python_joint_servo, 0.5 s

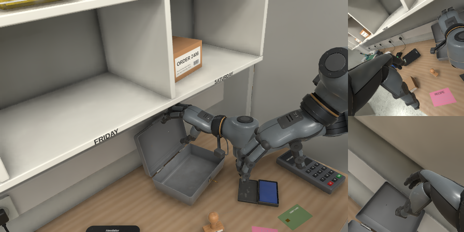R joints 50 43 -41 74 -20 -62 81, 806 -331 219, 62 -41 -67, 58 -33 75, 69, tips 17 4 124, 27 90 125, 6 90 125, -16 90 121. L joints 107 41 -71 75 -102 84 -123, 605 -43 314, 0 0 -100, -100 0 0, 96, tips 17 13 122, 29 -106 123, 6 -107 125, -18 -107 121. Torso joints 534. Camera 779 402 708, 3 -86 -51, -100 0 -6
right.servo_j([0.873, 0.742, -0.722, 1.285, -0.356, -1.087, 1.414])
right.gripper.move(0.069)
right.move_thumb(0.017, 0.004, 0.124)
right.move_index(0.027, 0.090, 0.125)
right.move_middle(0.006, 0.090, 0.125)
right.move_ring(-0.016, 0.090, 0.121)
left.servo_j([1.864, 0.718, -1.240, 1.309, -1.785, 1.466, -2.140])
left.gripper.move(0.096)
left.move_thumb(0.017, 0.013, 0.122)
left.move_index(0.029, -0.106, 0.123)
left.move_middle(0.006, -0.107, 0.125)
left.move_ring(-0.018, -0.107, 0.121)
torso.move(0.534)

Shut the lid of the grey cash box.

right.servo_j([0.987, 0.638, -0.784, 0.994, -0.477, -0.992, 1.567])
right.move_index(0.028, 0.090, 0.125)
right.move_ring(-0.017, 0.090, 0.121)
